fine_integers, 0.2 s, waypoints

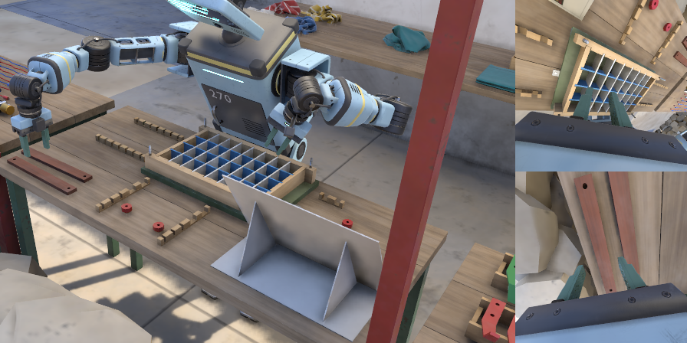R 677 -337 83, 0 0 -100, -100 0 0, 60. L 369 347 208, 0 -43 -90, 19 -88 43, 30. Base. Camera 1568 1088 960, -72 -47 -51, -58 81 5
67731,-33672,8291,22176,-22238,-7,5992,36933,34741,20811,26810,2633,-581,3039,0,0,0

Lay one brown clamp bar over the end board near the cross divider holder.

67786,-33756,7391,22183,-22233,-6,5992,36940,34754,20792,26811,2634,-582,3039,-5,19,0
